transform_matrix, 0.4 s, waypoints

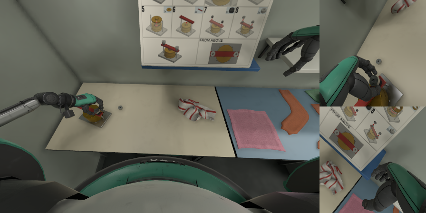R 418 -378 1193, 0 1 -100, 98 18 0, 65, tips 15 7 124, 21 86 126, 4 86 125, -13 87 122, -28 89 109. L 393 361 896, -1 1 -100, -79 61 1, 29, tips 16 -24 124, 25 -68 125, 7 -69 125, -10 -42 57, -22 -42 51. Base. Head 2 55. Camera 78 3 1430, 55 2 -83, 4 -100 0
right matrix: -0.176 0.984 0.003 0.418 0.984 0.176 0.010 -0.378 0.009 0.004 -1.000 1.193; gripper: 0.065; thumb: 0.015 0.007 0.124; index: 0.021 0.086 0.126; middle: 0.004 0.086 0.125; ring: -0.013 0.087 0.122; little: -0.028 0.089 0.109
left matrix: -0.612 -0.791 -0.007 0.393 -0.791 0.612 0.011 0.361 -0.004 0.012 -1.000 0.896; gripper: 0.029; thumb: 0.016 -0.024 0.124; index: 0.025 -0.068 0.125; middle: 0.007 -0.069 0.125; ring: -0.010 -0.042 0.057; little: -0.022 -0.042 0.051
base: 0.000 0.000 0.000
head: 0.038 0.967

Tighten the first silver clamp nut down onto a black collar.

right matrix: -0.176 0.984 0.002 0.419 0.984 0.176 0.010 -0.378 0.009 0.004 -1.000 1.193; thumb: 0.015 0.006 0.124; little: -0.028 0.089 0.110
left matrix: -0.030 -1.000 -0.004 0.394 -1.000 0.030 0.003 0.360 -0.003 0.004 -1.000 0.895; thumb: 0.016 -0.025 0.124; index: 0.024 -0.068 0.125; middle: 0.007 -0.070 0.125; ring: -0.010 -0.040 0.062; little: -0.021 -0.040 0.056
head: 0.044 0.970
